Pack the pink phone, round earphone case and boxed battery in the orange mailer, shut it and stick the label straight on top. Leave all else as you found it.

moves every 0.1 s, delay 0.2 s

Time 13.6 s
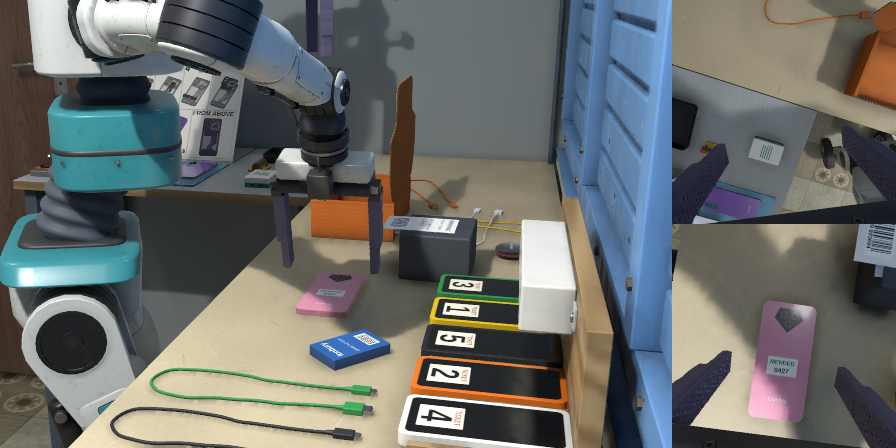C516 R496603531505597523598500478117e469511449 L488538701500600500524500403128e414485702

R500514502
R500508501
R500503500
R500501499
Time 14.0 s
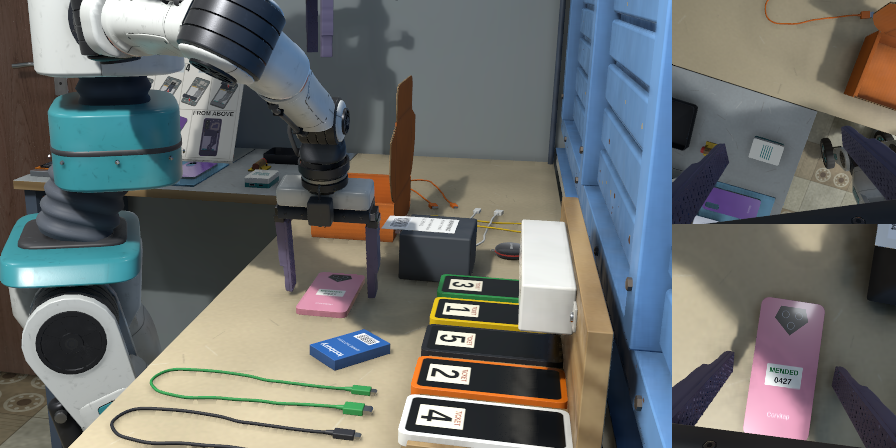C516 R496611532505597523598500478095e472513451 L488538701500600500524500403128e414485702

hold
R500500500500500500460
R500500500500500500460
R500500500500500500460
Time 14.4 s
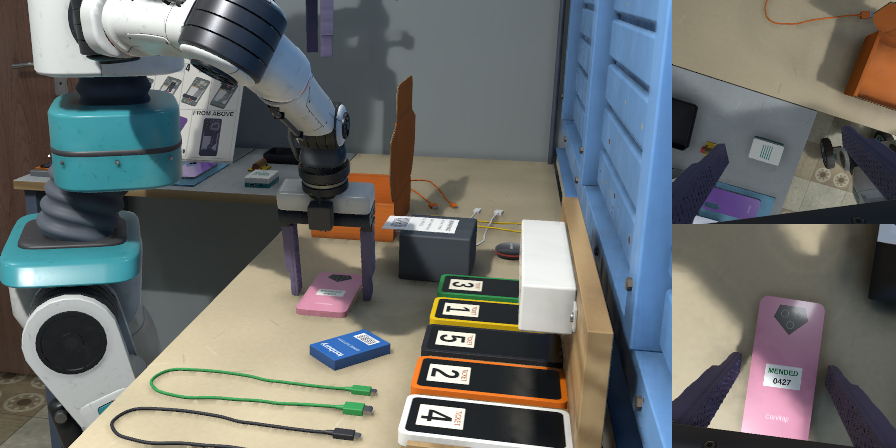C516 R496611532505597523598500478085e472513451 L488538701500600500524500403128e414485702

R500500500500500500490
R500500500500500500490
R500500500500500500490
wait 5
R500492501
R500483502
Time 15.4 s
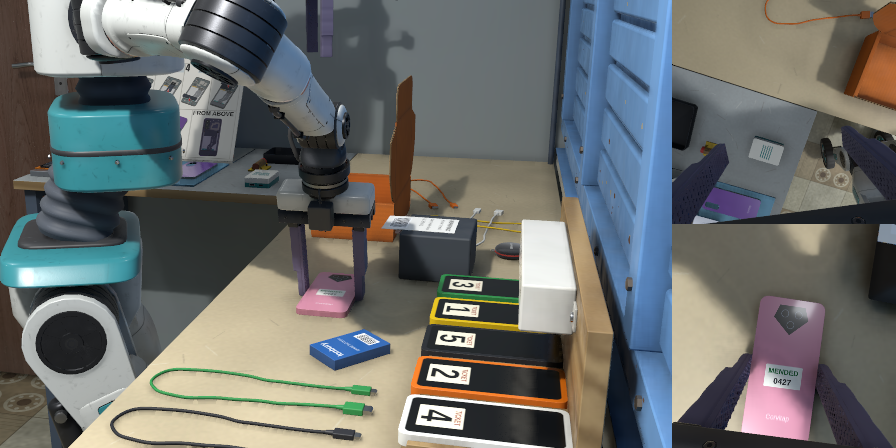C516 R496611532505597523598500478073e472513451 L488538701500600500524500403128e414485702

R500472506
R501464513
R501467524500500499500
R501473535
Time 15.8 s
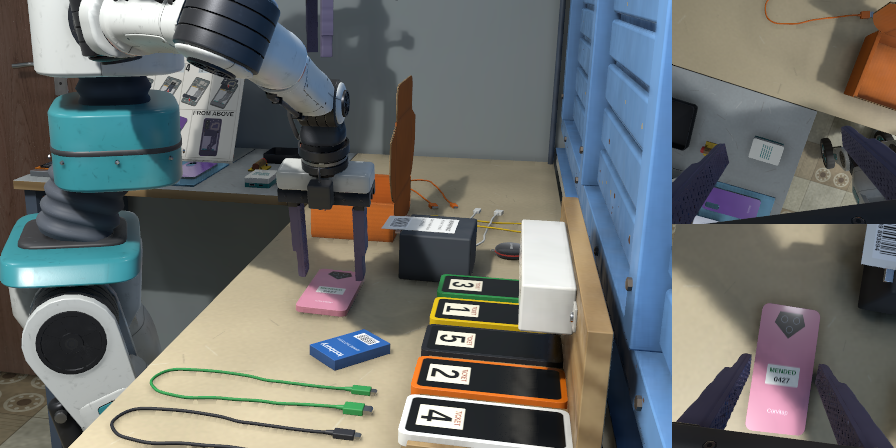C516 R496600535506597524598500478073e471510451 L488538701500600500524500403128e414485702

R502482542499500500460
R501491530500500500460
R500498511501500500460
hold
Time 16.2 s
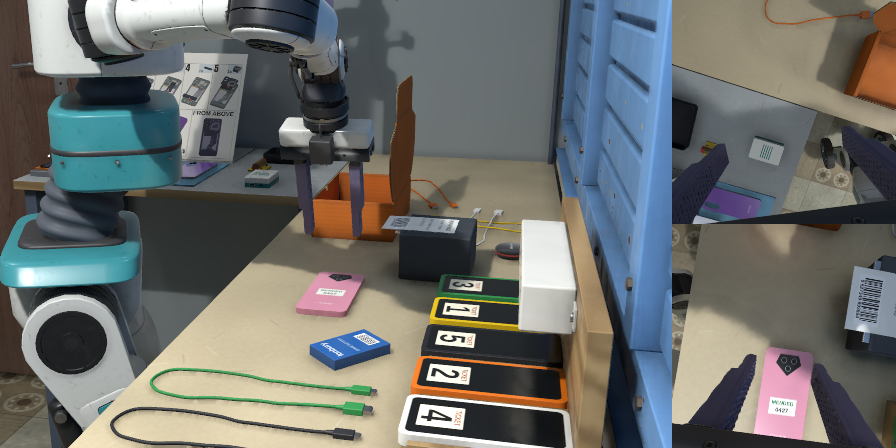C516 R496591550506597523598499478063e484506462 L488538702500600500524500403128e414485702

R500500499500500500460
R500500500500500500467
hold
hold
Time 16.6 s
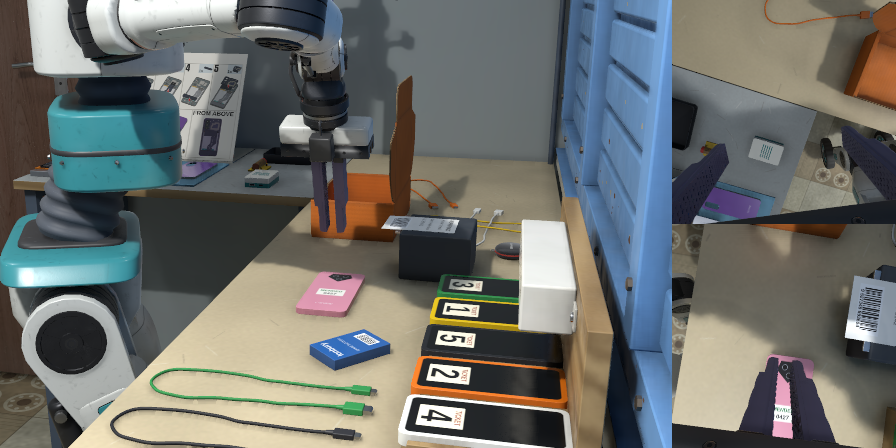C516 R496591550506597523598499478000e483506462 L488538701500600500524500403128e414485702

R500501496500500500540
R500502492500500500540
R499504486500500500540
R499506480500500500540
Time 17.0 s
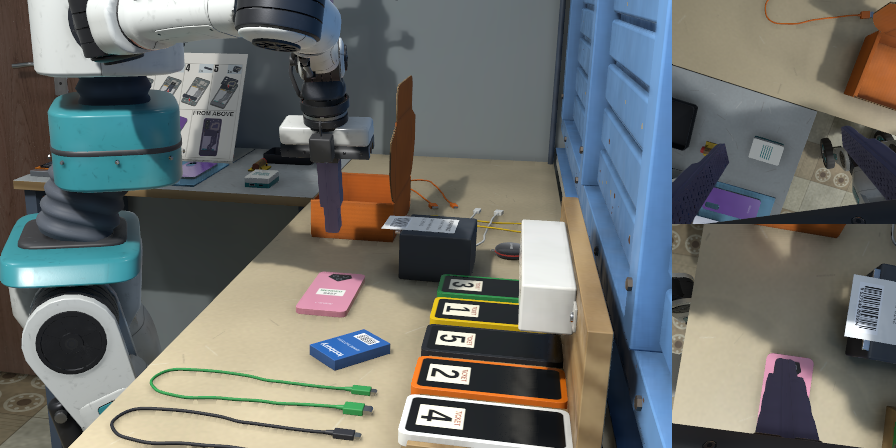C516 R496592548506597524598499478000e482507460 L488538701500600500524500403128e414485702

R499506477500500501540
R499506476500500501540
R499507477500500500540
R498506479500500500540
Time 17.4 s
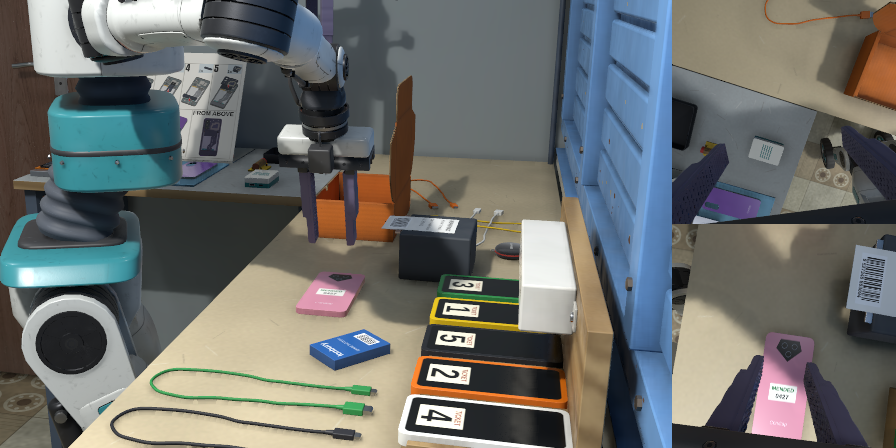C516 R496594539506597524598500478067e473509452 L488538701500600500524500403128e414485702

R498504484500500501528
R499503489
R501502495499500500500
hold
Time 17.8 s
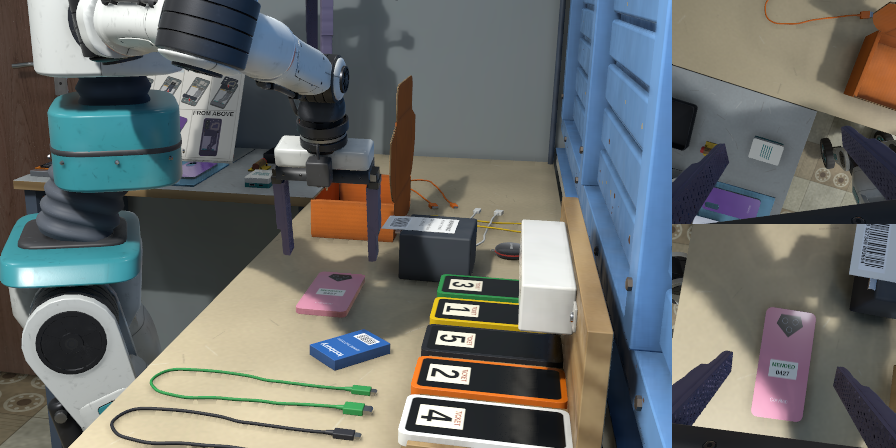C516 R495596531505597524598500478115e465511447 L488538701500600500524500403128e414485702

hold
hold
R500505500
R500511501
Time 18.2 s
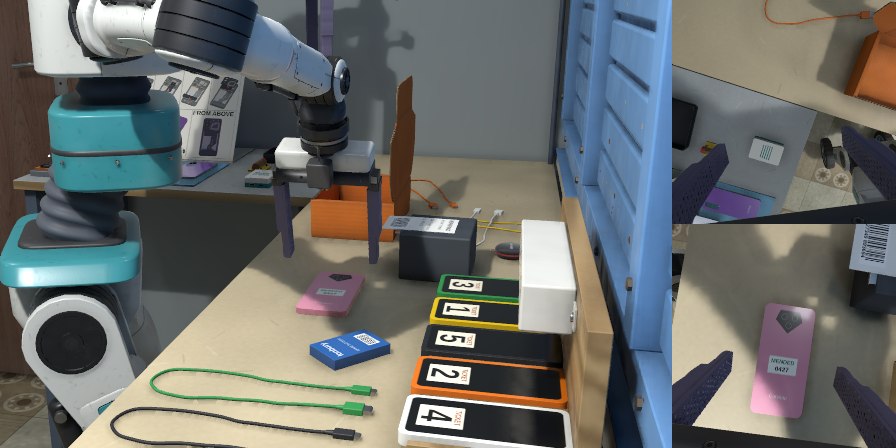C516 R495597531505597524598500478115e466511447 L488538701500600500524500403128e414485702

R500519502
R501525502500500500481
R500525502e511504507
R500522502e509503506
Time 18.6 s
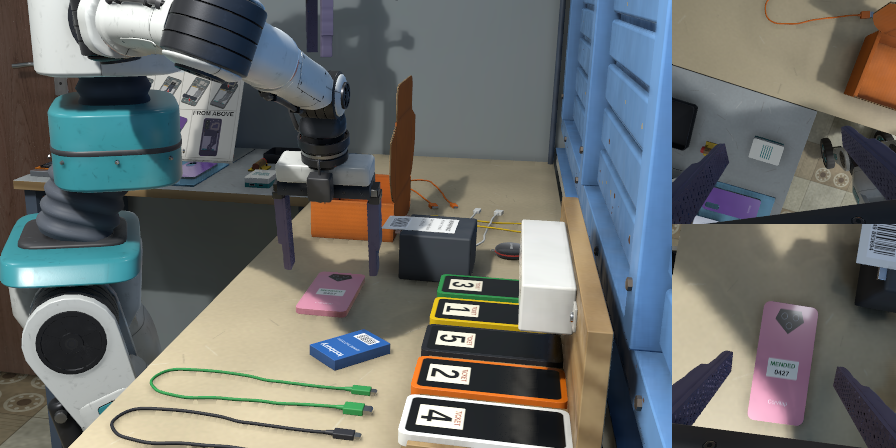C516 R496604532505597524598500478115e469513449 L488538701500600500524500403128e414485702

R500515501e506502504
R500509500
hold
R500501500
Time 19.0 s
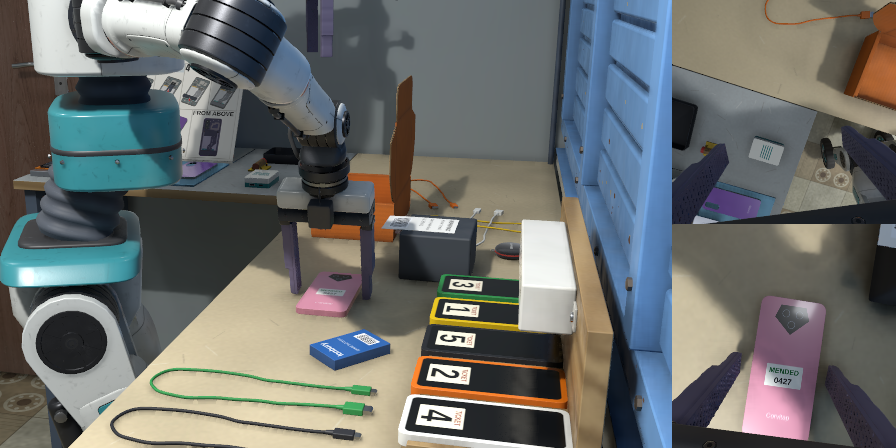C516 R496612532505597524598500478096e472514451 L488538701500600500524500403128e414485702

R500501500500500500460
R500501500500500500460
R501501500500500500460
R500501500500500500490
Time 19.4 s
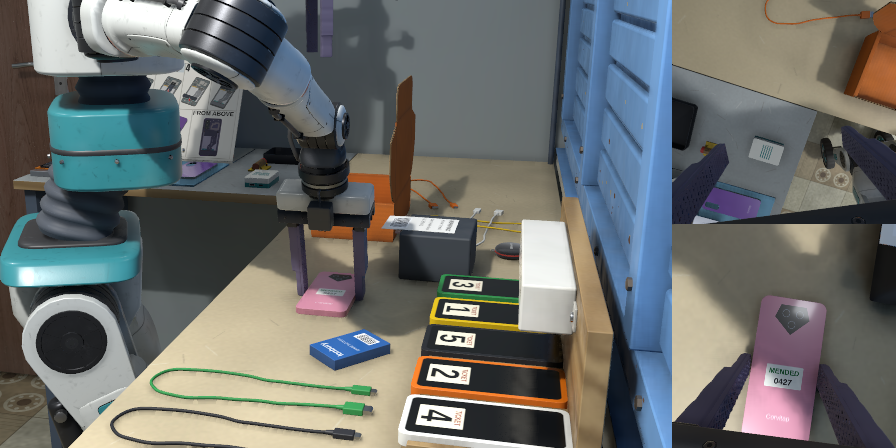C516 R496611532505597523598500478073e472514451 L488538701500600500524500403128e414485702

R500501500500500500490
R500501500500500500490
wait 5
R500494500
R500484502
R501471507
R501464513500500499500
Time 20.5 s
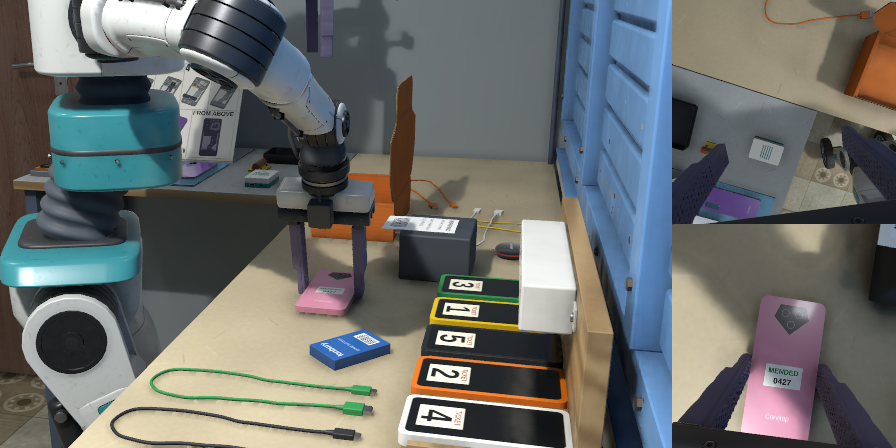C516 R496608533505597524598500478073e471513451 L488538701500600500524500403128e414485702

R501465524
R501472534e528485523
R502480542e536485533
R502487547500500499500e538488540
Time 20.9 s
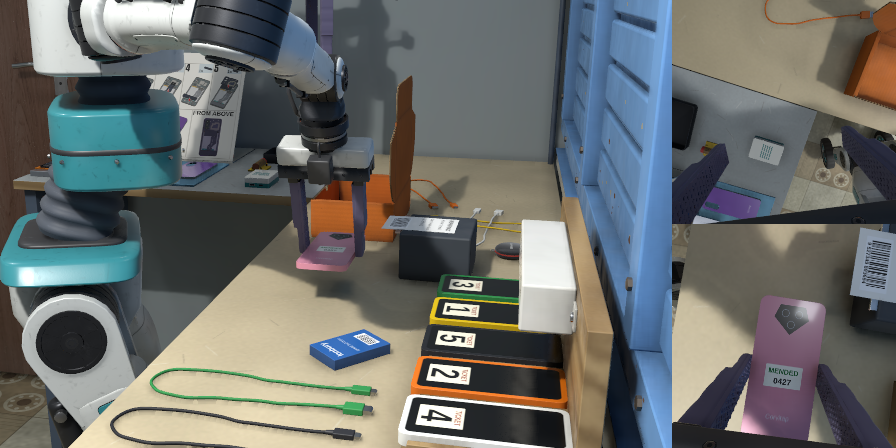C516 R496594542506597523598499478073e477508456 L488538701500600500524500403128e414485702

R502491549e536491546
R502491550e531492547
R501492550501500499500e527494548
R502492550e522494549
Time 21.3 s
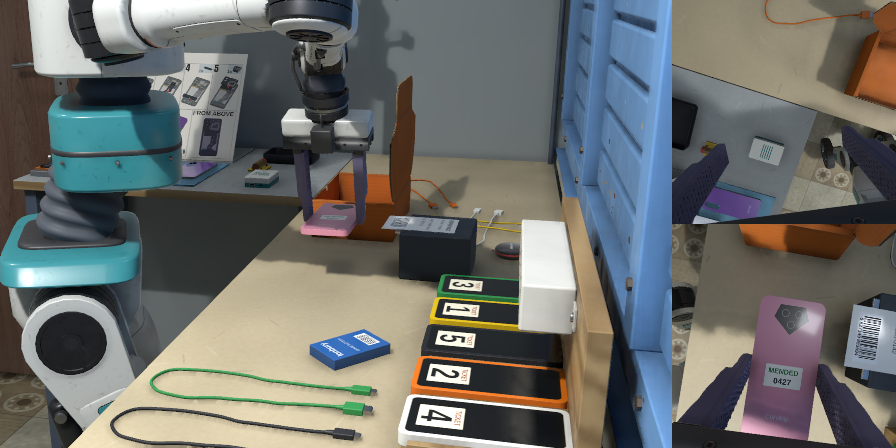C516 R497590564507597522598498478073e493504476 L488538701500600500524500403128e415485702

R502492549
R503492549
R504492549501500499500
R505494549
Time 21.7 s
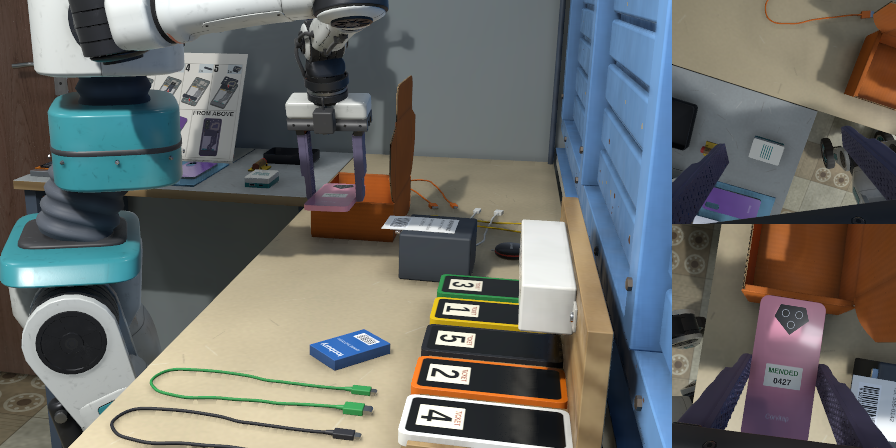C516 R498586586508597523598497478073e502502498 L488538701500600500524500403128e414485702

R507495549500500498500
R509496549e500500546
R512497548e497502545
R515500547501500499500e495506541
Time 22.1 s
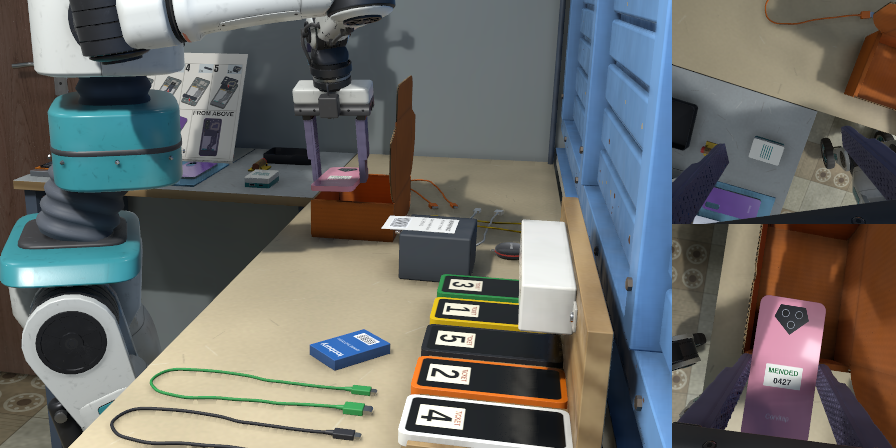C516 R501584610509597522597496478073e503502520 L488538701500600500524500403128e414485702

R516505542e493508539
R515509536e493512532
R511511525e494511524
R507510514501500498500e496507514
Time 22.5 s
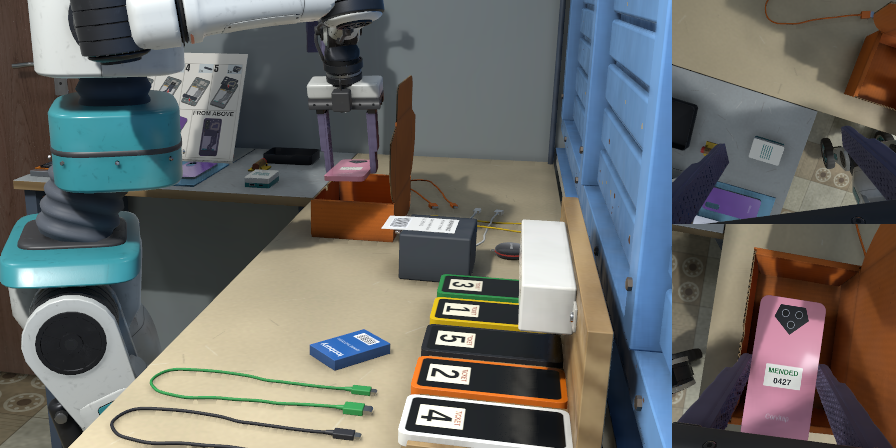C516 R506586627509597522597496478073e500506538 L488538701500600500524500403128e414485702

R504506505
hold
R501500499
hold
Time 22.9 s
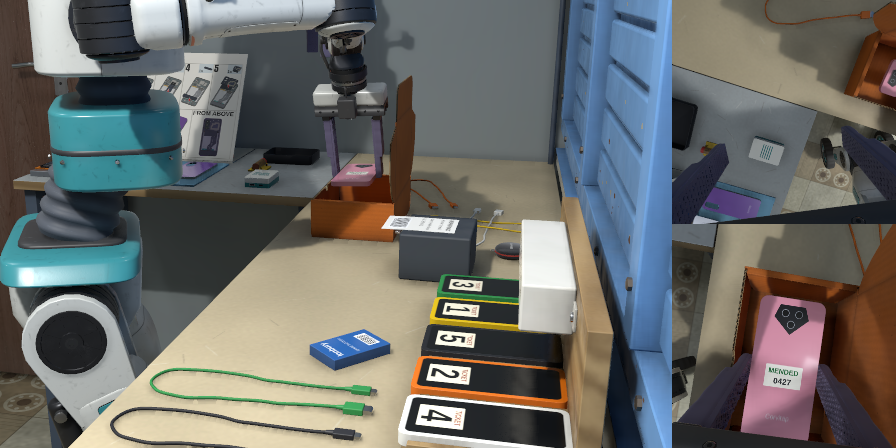C516 R508589630511597523597495478073e499508542 L488538701500600500524500403128e414485702

hold
R500504500
R501510500
R501518500
R501525499
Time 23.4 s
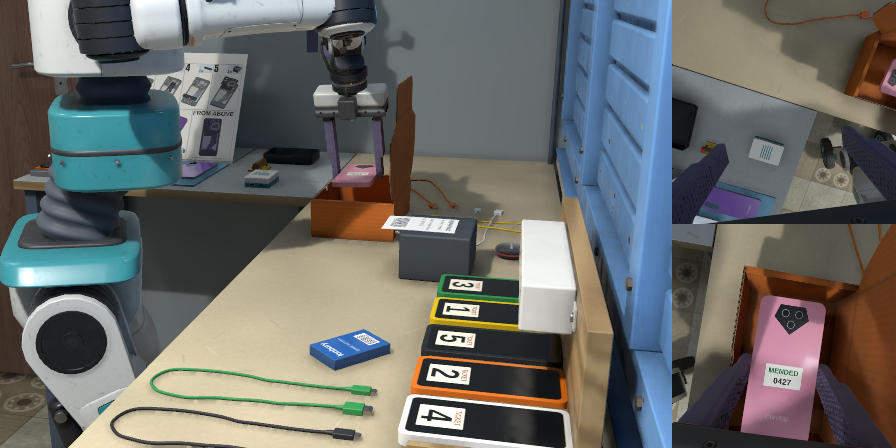C516 R508591630511597523597495478073e499509542 L488538701500600500524500403128e414485702

R501530499
R501530500
R502526500
R501519500
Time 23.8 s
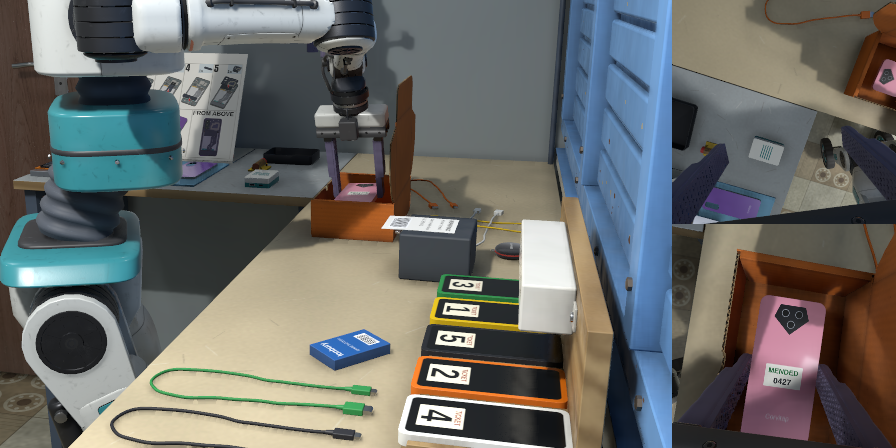C516 R509602630510597523597495478073e499517543 L488538701500600500524500403128e414485702

R501511499
R500506500500500500510
R500502500500500500508
hold
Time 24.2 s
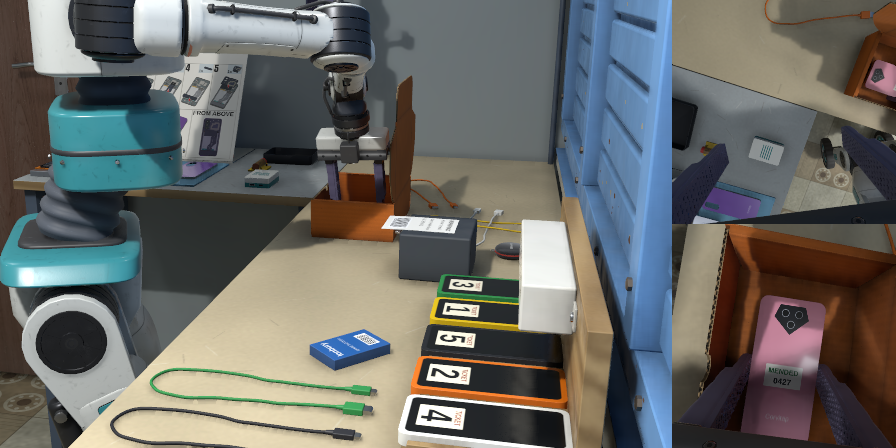C516 R509610630511597523597495478073e498520544 L488538701500600500524500403128e414485702

hold
hold
hold
hold
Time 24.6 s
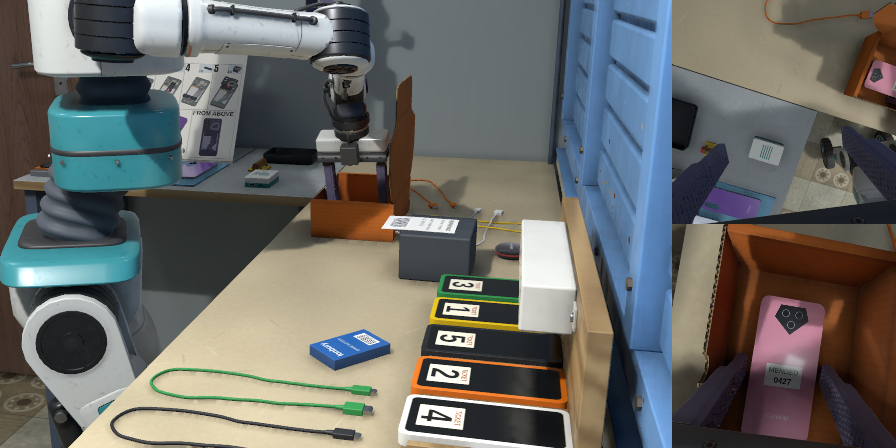C516 R509610630510597523597495478081e498520544 L488538701500600500524500403128e414485702

hold
R500493500
R500483500
R500470500500501500500
R500460498500503500500
R499455494501505499500
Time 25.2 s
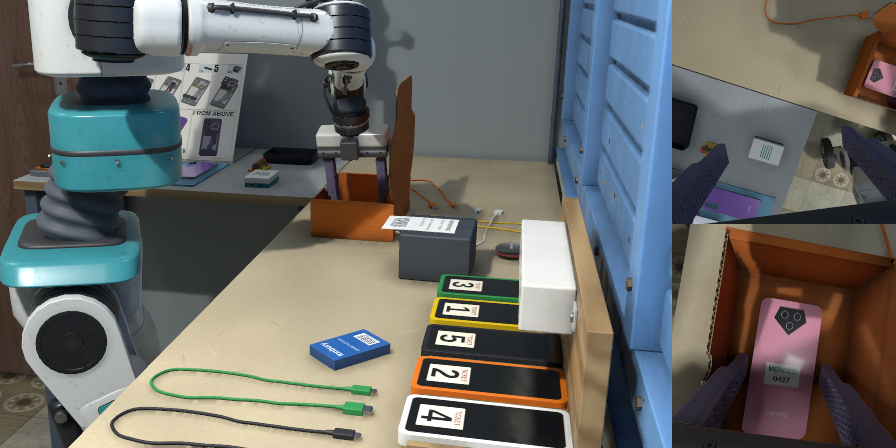C516 R509605630511597523597495478081e499516543 L488538701500600500524500403128e414485702

R497457488502507499500
R493464477502509499500
R490471467502510499518
R488478459502510499500
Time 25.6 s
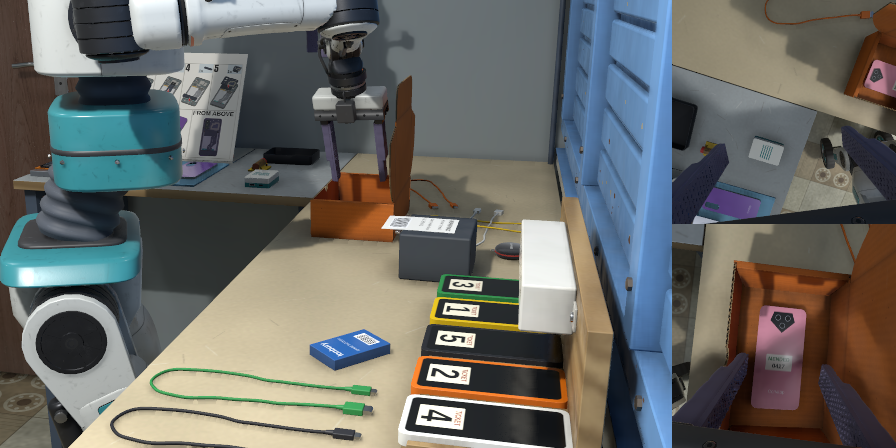C516 R508586626514596524595494469081e501504535 L488538701500600500524500403128e414485702

R487484455502510499500
R487487454502510499500e499481460
R487487453502510499500
R490488452501510499500
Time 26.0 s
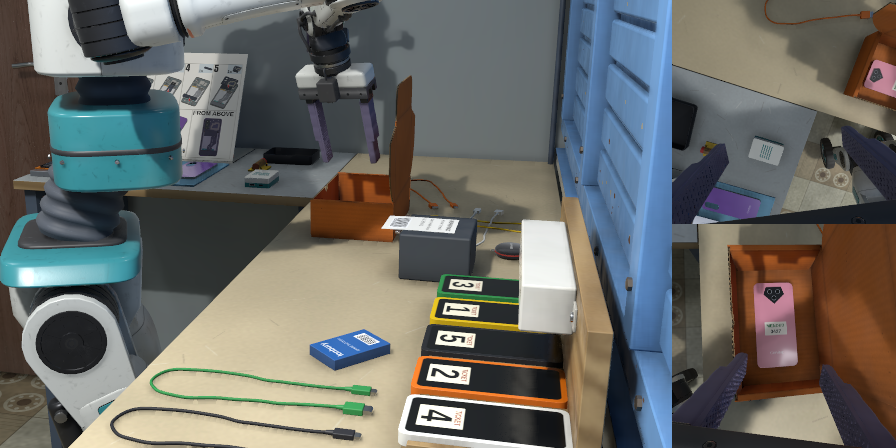C516 R503576608521594525589493454099e502495516 L488538701500600500524500403128e414485702

R495488452501510499500
R502490452502510500500
R511492453502510500500
R521494457501510499500e485502455
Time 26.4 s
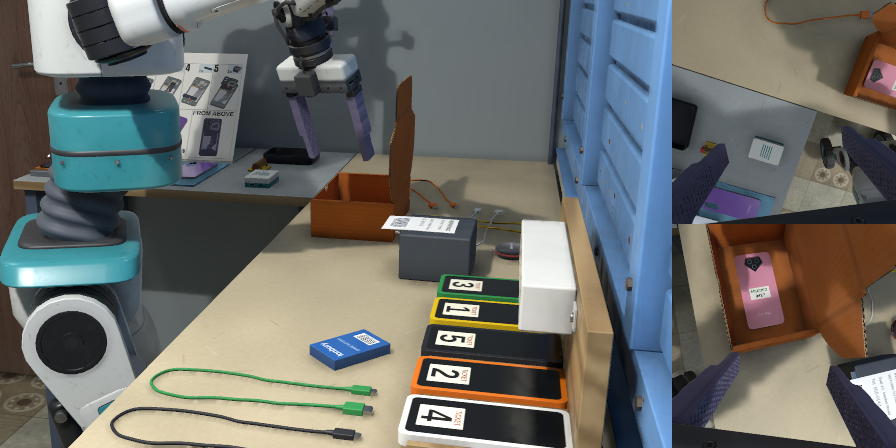C516 R500571587527593526581493441099e499491496 L488538701500600500524500403128e414485702

R530497462501510499500e484503461
R537501468501510499500e486506468
R543504475502510498500
R546508484502510498500
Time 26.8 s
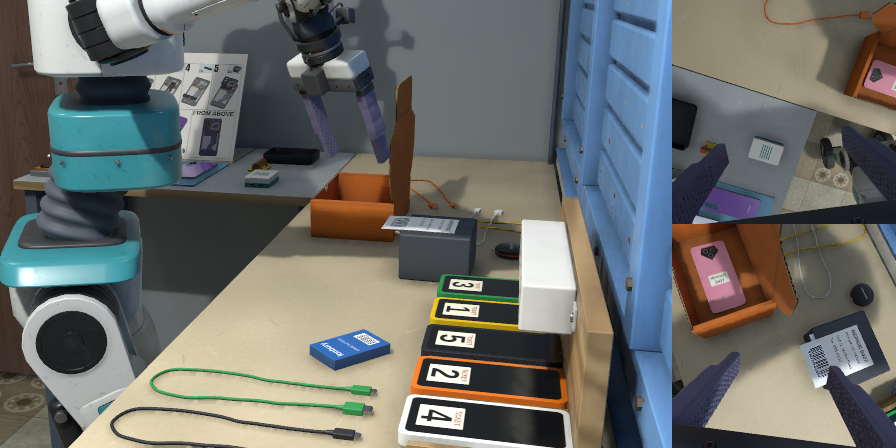C516 R510568569532592524571494429099e492493477 L488538701500600500524500403128e414485702

R547513492502511499500
R547518499502511498500
R545521506502510498500e512508518
R543523513502510498500
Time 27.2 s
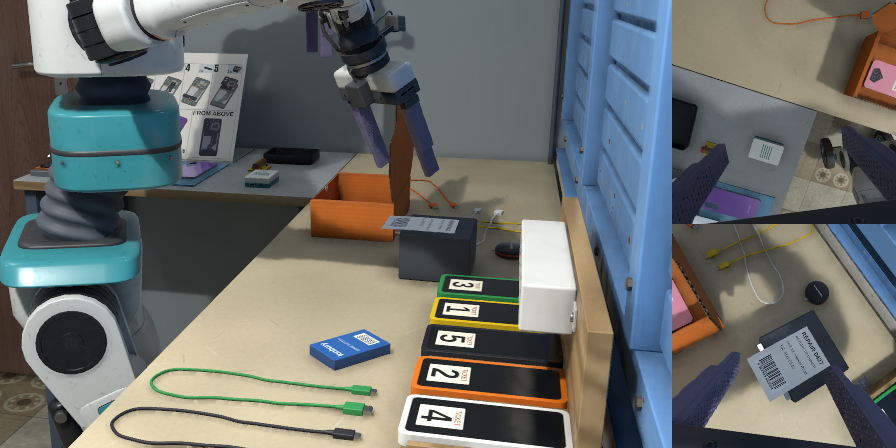C516 R530573563537590522558496419099e493499476 L488538701500600500524500403128e414485702

R541524517502510497500
R540526519503510497500
R539525520503510498500
R538524519503509498500
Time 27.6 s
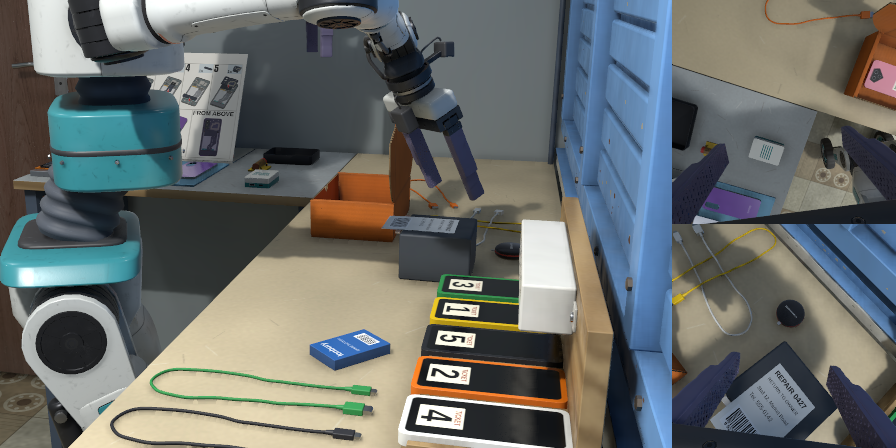C516 R549583568542589518545497411099e499505489 L488538701500600500524500403128e414485702

R534522519503508497500
R525517515502507498500e506511528
R517511510501504498500
R508504505501502499500
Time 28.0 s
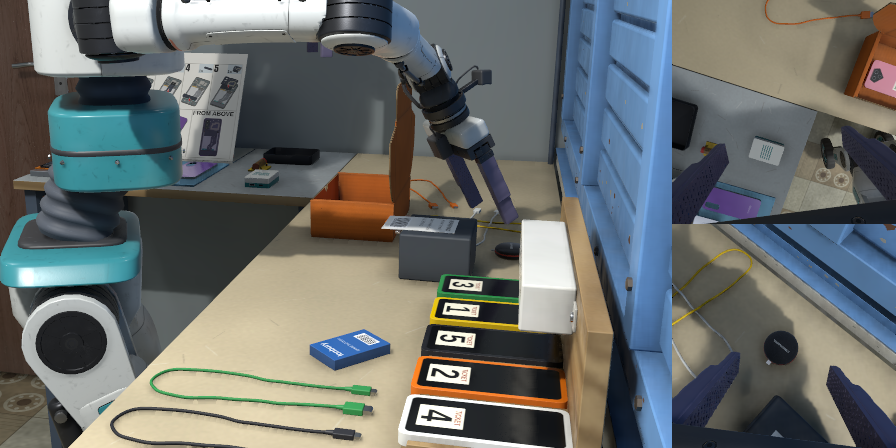C516 R565594576546587516533500405099e503512502 L488538701500600500524500403128e414485702

R502501502
R500500501
hold
hold
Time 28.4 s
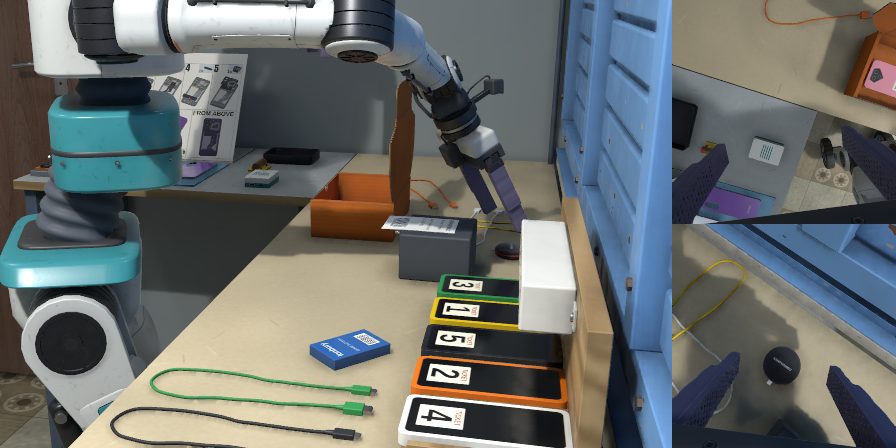C516 R568595578547587515530500404099e504513505 L488538701500600500524500403128e414485702

hold
R501505500
R503511501
R505518502
R506523502500500499478
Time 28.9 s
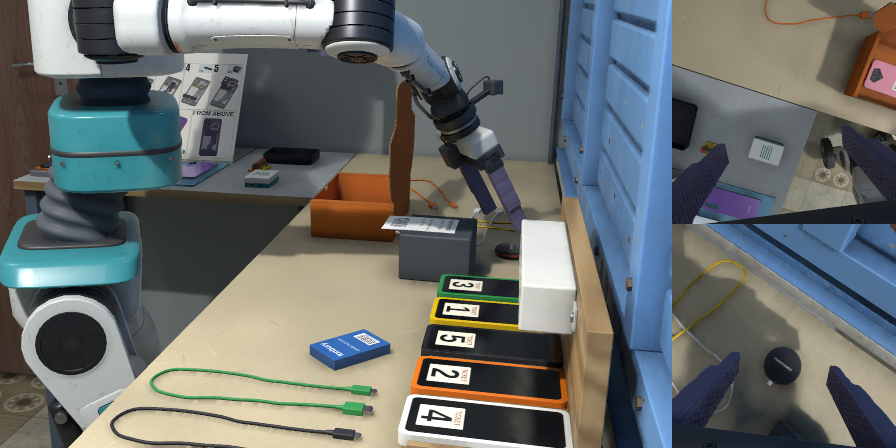C516 R569597578547587515530500404099e504514505 L488538701500600500524500403128e414485702

R505524501
R504520501
R503513501
R501508501
